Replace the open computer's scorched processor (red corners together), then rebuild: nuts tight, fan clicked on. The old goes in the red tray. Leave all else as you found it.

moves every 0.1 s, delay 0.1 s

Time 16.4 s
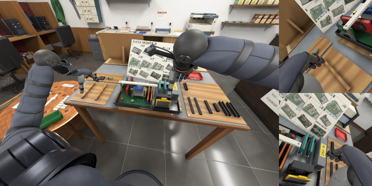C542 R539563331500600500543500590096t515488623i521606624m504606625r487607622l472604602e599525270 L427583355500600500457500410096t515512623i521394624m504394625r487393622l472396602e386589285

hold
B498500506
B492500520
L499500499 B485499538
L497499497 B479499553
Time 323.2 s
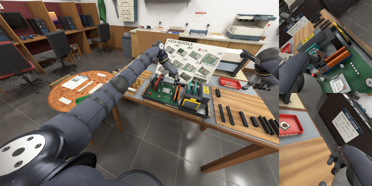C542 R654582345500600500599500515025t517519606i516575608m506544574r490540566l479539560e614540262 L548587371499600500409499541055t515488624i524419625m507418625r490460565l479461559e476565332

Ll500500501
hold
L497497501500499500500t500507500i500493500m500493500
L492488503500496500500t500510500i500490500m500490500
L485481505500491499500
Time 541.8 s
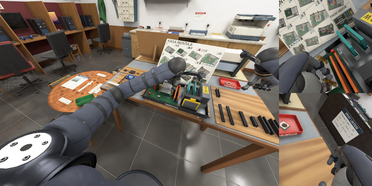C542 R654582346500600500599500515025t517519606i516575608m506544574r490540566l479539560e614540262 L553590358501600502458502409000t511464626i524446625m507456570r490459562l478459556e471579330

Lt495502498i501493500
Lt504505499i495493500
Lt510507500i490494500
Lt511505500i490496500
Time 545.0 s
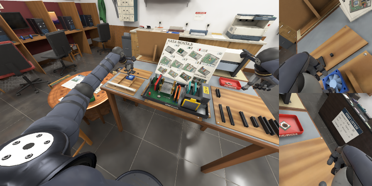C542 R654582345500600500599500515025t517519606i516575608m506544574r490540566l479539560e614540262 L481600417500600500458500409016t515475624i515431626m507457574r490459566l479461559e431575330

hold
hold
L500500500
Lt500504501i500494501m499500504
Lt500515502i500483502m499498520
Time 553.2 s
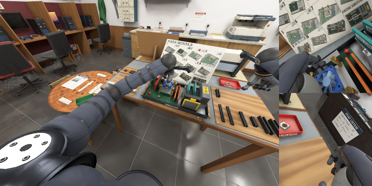C542 R654582346500600500599500515025t517519606i516575608m506544574r490540566l479539560e614540262 L549591372502600501459502409051t515487624i523421625m505421625r490457556l478458551e467578332

hold
L500513501
L500509501
L500504500
L500500500
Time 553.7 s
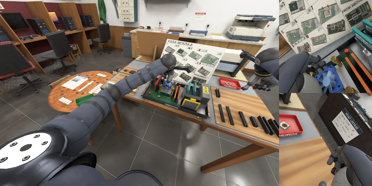C542 R654582346500600500599500515025t517519606i516575608m506544574r490540566l479539560e614540262 L549591372501600501459501409051t515487624i523421625m505421625r490457556l478458551e467578332

L500498500
L500497500
hold
hold
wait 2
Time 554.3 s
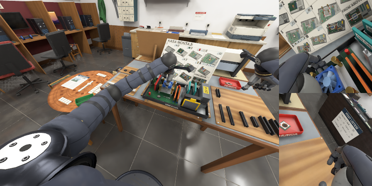C542 R654582345500600500599500515025t517519606i516575608m506544574r490540566l479539560e614540262 L548591372501600500459500409051t515487624i523421625m505421625r490457556l478458551e467577331

L500499499
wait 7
Lt503463490i499519496m501518494
L500498500t501489499i500506500m500506499
L500497500t500501500i500499500m500499500
Lt500502500i500498500m499498500
Lt500502500i500497500m499497500
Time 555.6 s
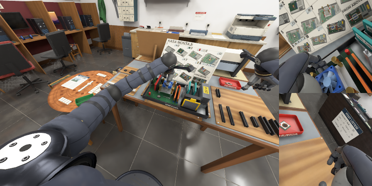C542 R654582345500600500599500515025t517519606i516575608m506544574r490540566l479539560e614540262 L548591372501600500459500409055t515490624i523419626m505420626r490457556l478458551e467577331

Lt500503500i500496500m500496500
Lt500511499i500489500m501489500r500500503l500501501
Lt500507500i500492500m501492500r500502506l501502505
Lt500503500i500496500m501496500r501504505l500502504
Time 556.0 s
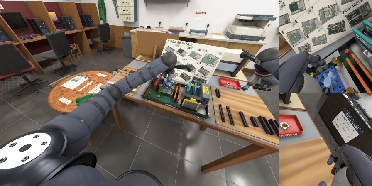C542 R654582345500600500599500515025t517519606i516575608m506544574r490540566l479539560e614540262 L549590372501600500459501409069t515496624i523412626m505412626r490457557l478458551e467577331

Lr500502505l501502506
Lt500498500r500499503
Lr500499504l501501504
Lt500499500r500500502
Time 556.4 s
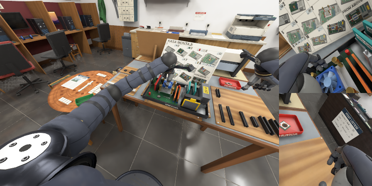C542 R654582345500600500599500515025t517519606i516575608m506544574r490540566l479539560e614540262 L548590372501600500459501409072t515497624i523410626m506410626r490459564l479461558e467577331

hold
L500499500r500501501
L500494500
L500488500
L499486500
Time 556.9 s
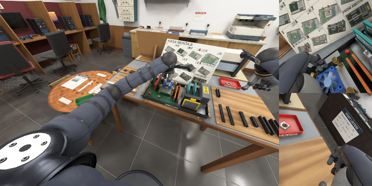C542 R654582345500600500599500515025t517519606i516575608m506544574r490540566l479539560e614540262 L548589372501600500459501409071t515496624i523410626m506410626r490460566l479461559e467576331

L500487499
L500492499
L500497500
hold
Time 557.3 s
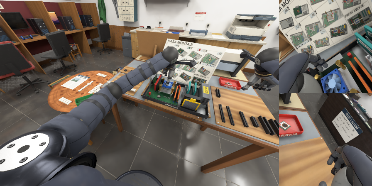C542 R654582345500600500599500515025t517519606i516575608m506544574r490540566l479539560e614540262 L548584372501600500459500409071t515496624i523410626m506410626r490460566l479461559e468574332

hold
L496488500t500494500i500503499m501505499
L488476501t500487500i500510499m501512499
L473474504i500511500m500512500
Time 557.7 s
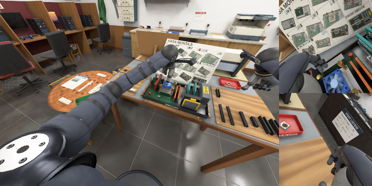C542 R654582345499600500599500515025t517519606i516575608m506544574r490540566l479539560e614540262 L547581372501600500459501409066t515494624i523412625m506413625r490460566l479461559e468573332

L458481506t500489500i500513500m500512500
L449491508t500497500i500503500m500502500
L447501508t501481497i499510499m500509498r500499498l500499498
L447507508t500498500i500503500m500503500r500499500l500500501
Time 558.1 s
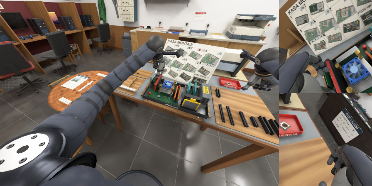C542 R654582345500600500599500515025t517519606i516575608m506544574r490540566l479539560e614540262 L529575375501600501459501409043t515482624i523424625m506424625r490460566l479461559e457571334

L448510507499501501500t500499500i500501500m500501500l500500501e452507494
L448512507i501499500m500499501r500500501
L448514507i501500500
L449516508
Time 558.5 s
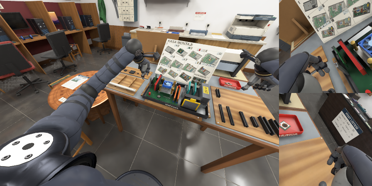C542 R654582345499600500599500515025t517519606i516575608m506544574r490540566l479539560e614540262 L506579378500600500458500409036t515478624i523427625m506427625r490459566l479461560e436575331

L450518508
L451519507
L451520507
L452522507
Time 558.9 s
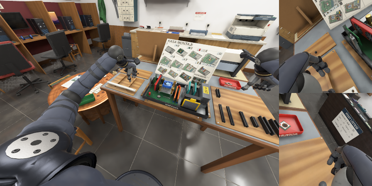C542 R654582345499600500599501515025t517519606i516575608m506544574r490540566l479539560e614540262 L485587381500600500458500409036t515479624i524428625m506428625r490459566l479461560e417578323

L454523506
L463521505
L474518504500500501500
L487511502
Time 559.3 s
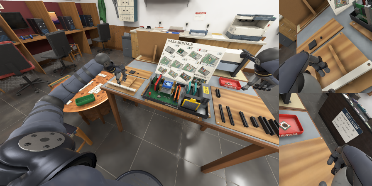C542 R654582345500600500599500515025t517519606i516575608m506544574r490540566l479539560e614540262 L467597383500600500458500409036t515479624i524428625m506428625r490459566l479461560e401578313

hold
hold
hold
L499507499
L499514499501501499500
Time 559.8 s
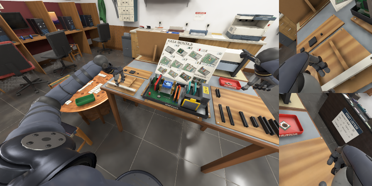C542 R654582345500600500599500515025t517519606i516575608m506544574r490540566l479539560e614540262 L465598383499600500458499409036t515479624i524428625m506428625r490459566l479461560e399577311

L500516500
L500513500500500500500
L500508500
hold
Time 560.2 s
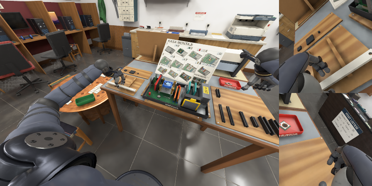C542 R654582345500600500599500515025t517519606i516575608m506544574r490540566l479539560e614540262 L465604383500600500458500409036t515479624i524428625m506428625r490459566l479461560e398579309

hold
hold
Lt500496500i500504500m500505500
hold
Lt500496500i500504500m500505500
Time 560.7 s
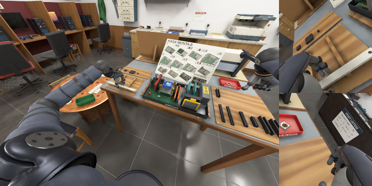C542 R654582345500600500599500515025t517519606i516575608m506544574r490540566l479539560e614540262 L465605383500600500458500409032t515477624i524429625m506430625r490459566l479461560e398579309

Lt500496500i500504500m500505500
Li500504500m500505500
Lt500497500i500504500m500505500
Lt500497500i500504500m500505500
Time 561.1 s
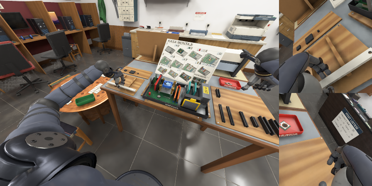C542 R654582345500600500599500515025t517519606i516575608m506544574r490540566l479539560e614540262 L465605383500600500458500409022t515473624i524434625m506436625r490459566l479461560e398579309

Lt500496500i500504500m500505500
Lt500496500i500504500m500505500
Lt500501500i500504500m500501500
Li500504500m500500499
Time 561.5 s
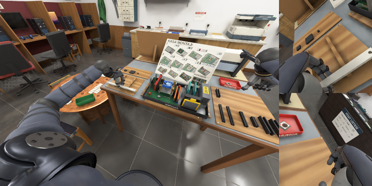C542 R654582345500600500599500515025t517519606i516575608m506544574r490540566l479539560e614540262 L465605383500600500458500409016t515470625i524439625m507440626r490459566l479461560e398579309

Lt500498500i499500500m500502499
Lt501486497i499503499m499507498r500500499l500500499
Lt502476492i498508496m499512495r500500497l501500497
Lt503470488i498513495m499515493
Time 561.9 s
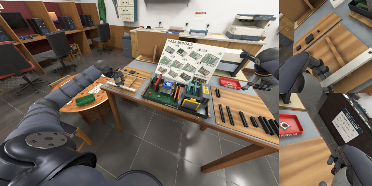C542 R654582345500600500599500515025t517519606i516575608m506544574r490540566l479539560e614540262 L465605383500600500458500409014t515469625i524440625m506441626r490459566l478461559e398579309

Lt502472489r500500497l501499497
L500498500r500500497l501499497
L500495500
L500492500r500500497l500500498
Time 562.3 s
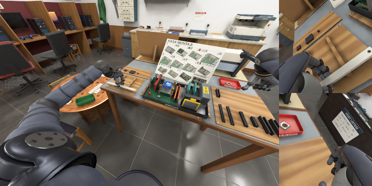C542 R654582345500600500599500515025t517519606i516575608m506544574r490540566l479539560e614540262 L465605383500600500458500409012t516468624i524441625m507441626r490459562l479460555e398579309

L500490499r500500497l500500498
L500491499
Lm499515492r500499497l500499498
hold
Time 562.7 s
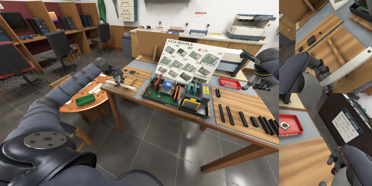C542 R654582345500600500599500515025t517519606i516575608m506544574r490540566l479539560e614540262 L465601383500600500458500409012t516468624i524441625m507441626r490459559l479460553e398578310

hold
L508488499
L517476498r499499499l500499499
L531471496
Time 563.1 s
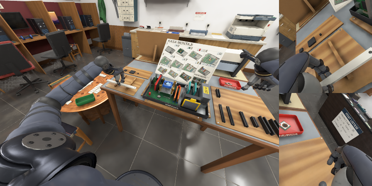C542 R654582345500600500599500515025t517519606i516575608m506544574r490540566l479539560e614540262 L467598383500600500458500409012t516468624i524441625m508441625r490459557l479459552e399578311

L542473494
L548476493500501500500
L550479493
L552481492
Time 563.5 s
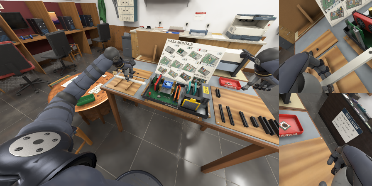C542 R654582345500600500599500515025t517519606i516575608m506544574r490540566l479539560e614540262 L485587381500600500457500410012t516468624i524441625m508441625r490458556l478458551e413579321

L553483492
L553485492500501501500
L553486493e545489515
L553488493
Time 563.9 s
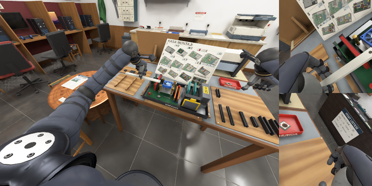C542 R654582345500600500599500515025t517519606i516575608m506544574r490540566l479539560e614540262 L508580378499600500456499410012t516468624i524441625m508441625r490458556l478458551e433577330

L553489492
L554492492501501499500
L554494492
L550500492
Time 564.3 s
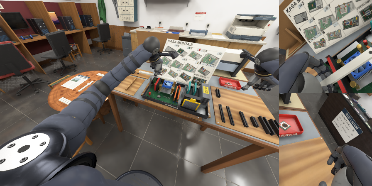C542 R654582345500600500599500515025t517519606i516575608m506544574r490540566l479539560e614540262 L531576375499600500456500410012t516468624i524441625m508441625r490458556l478458551e453572334

L544505493t503472489i498511496m497516492r500499499
L528512496500501500500
L511515499
L501512500
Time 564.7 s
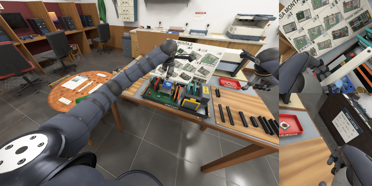C542 R654582345499600500599501515025t517519606i516575608m506544574r490540566l479539560e613540262 L546579373499600500455500411012t516468624i524441625m506442625r490457556l478458551e468571333

hold
hold
hold
L499503500500501499500
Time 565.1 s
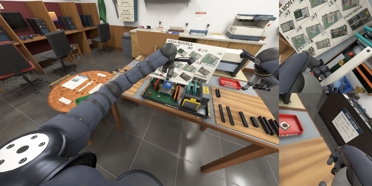C542 R654582345500600500599500515025t517519606i516575608m506544574r490540566l479539560e614540262 L547582372499600500455500411012t516468624i524441625m506442625r490457556l478458551e468573333

L498506500500503498500
L499508500
L499511500499501500500
L499511500
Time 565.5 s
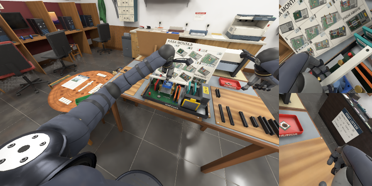C542 R654582346500600500599500515025t517519606i516575608m506544574r490540566l479539560e614540262 L547583373502600501452502412012t516468624i524441625m506442625r490457556l478458551e466574333

L500511500t501473489m499515493
hold
hold
L499508500
L499505500
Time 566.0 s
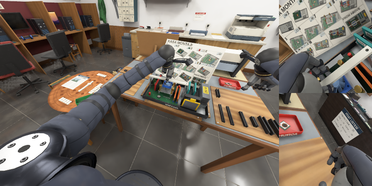C542 R654582346500600500599500515025t517519606i516575608m506544574r490540566l479539560e614540262 L547583373502600501452502412012t516468624i524440625m505442625r490457556l478458551e466574333

L500503500500500501500
L500500500
L500498500500500500500
L500496500
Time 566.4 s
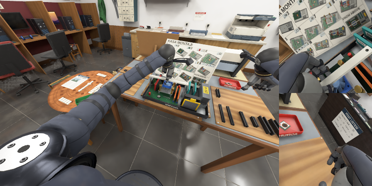C542 R654582345500600500599500515025t517519606i516575608m506544574r490540566l479539560e614540262 L547582372501600501452501412012t516468624i524440625m504442625r490457556l478458551e466574332

Lt500473489
L500497499
hold
L500499500
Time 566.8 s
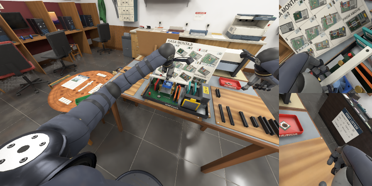C542 R654582345500600500599500515025t517519606i516575608m506544574r490540566l479539560e614540262 L547581372502600500452501412012t515468624i524440625m504442625r490457556l478458551e467573332

hold
L500502500
L500505500500500501500
L499507500
L499507500
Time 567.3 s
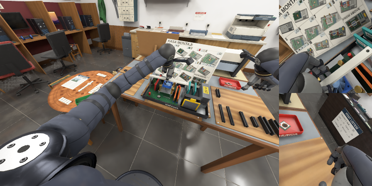C542 R654582345500600500599500515025t517519606i516575608m506544574r490540566l479539560e614540262 L547582372501600500452501412012t515468624i524440625m504442626r490457556l478458551e467574332

L500507500
L500506500
L500504499e497499501
hold
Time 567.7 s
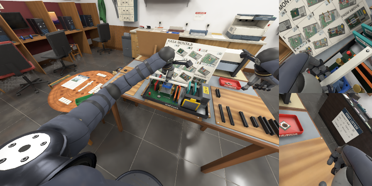C542 R654582345500600500599500515025t517519606i516575608m506544574r490540566l479539560e614540262 L547585372501600500452501412012t515468624i524440625m504442626r490457556l478458551e466576332

hold
hold
Lt500486496i499506498m501508496
Lt500499500i500500501m500501500
Lt500501500i500498500m500499500
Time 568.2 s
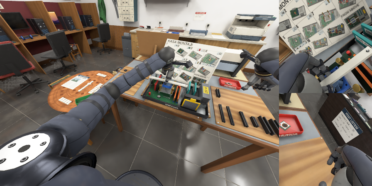C542 R654582345500600500599500515025t517519606i516575608m506544574r490540566l479539560e614540262 L547585372501600501452501412012t515468624i524440625m505442626r490457556l478458551e465575332

Lt500502500i500497500m499497500
Lt500503499i500496499m499496499
Lt500507500i500492500m500490500r500501502l500501501
Lt500515500i500485500m501483500r500503503l501503503
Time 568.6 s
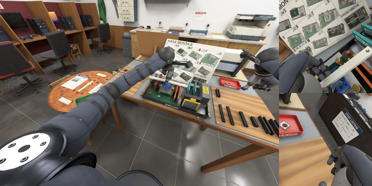C542 R654582345500600500599500515025t517519606i516575608m506544574r490540566l479539560e614540262 L547586372501600500452501412018t515471624i524437625m504439625r490457556l478458551e465575332

Lt500518500i500481500m501479500r500502506l501502505
Lm501485500r500501504
Li500492500m501492500r500500503l500500502
Lr500500502l500500502
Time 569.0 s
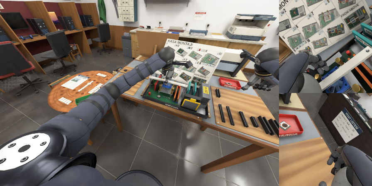C542 R654582345500600500599500515025t517519606i516575608m506544574r490540566l479539560e614540262 L547586372501600500452501412055t515488624i524419625m505418626r490460561l479461555e465575332

Lr500500502
Lr500500502
Lr500500502l500500502
Lr500500502
L500499500r500500502
L500494500l501500501
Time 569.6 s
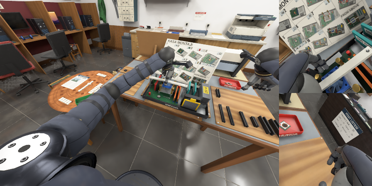C542 R654582345500600500599500515025t517519606i516575608m506544574r490540566l479539560e614540262 L547586372501600500452501412060t515491624i524416625m506416626r490460565l478461559e465575332

L500485500r500500501
L498478499
L496475498
L490474494
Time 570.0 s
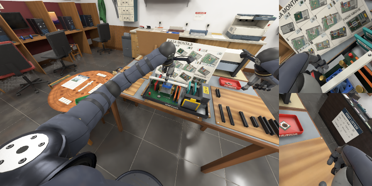C542 R654582345500600500599500515025t517519606i516575608m506544574r490540566l479539560e614540262 L546579372501600501452501412060t515491624i524416625m506416626r490460566l479461559e466572333

L482475489
L475477485
L470478483e479493504
L468478482e472487505
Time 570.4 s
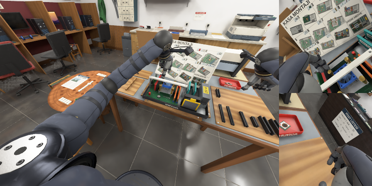C542 R654582345499600500599500515025t517519606i516575608m506544574r490540566l479539560e614540262 L538569367501600501452501412060t515491624i524416625m506416626r490460566l479461559e463568334

L468478482e467480505
L472481483e468476504
L478484487e473478502
L486490492e482487500
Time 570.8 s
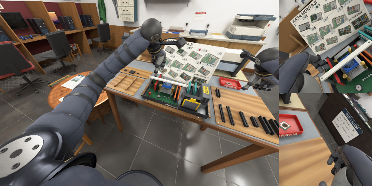C542 R654582345500600500599500515025t517519606i516575608m506544574r490540566l479539560e614540262 L526560360501600501452501412060t515491624i524416625m506416626r490460566l479461559e450560336

L494496497e492493500
L499500499
L500500500499500500500
hold
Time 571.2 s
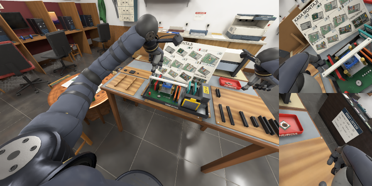C542 R654582345500600500599500515025t517519606i516575608m506544574r490540566l479539560e614540262 L523558358501600500452501412060t515491624i524416625m506416626r490460566l479461559e445557336

hold
hold
hold
hold
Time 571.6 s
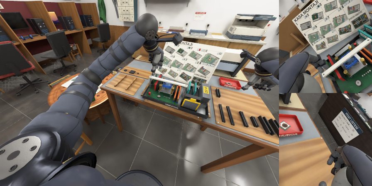C542 R654582345500600500599500515025t517519606i516575608m506544574r490540566l479539560e614540262 L523558358501600500452500412060t515491624i524416625m506416626r490460566l479461559e445557336

hold
hold
hold
hold
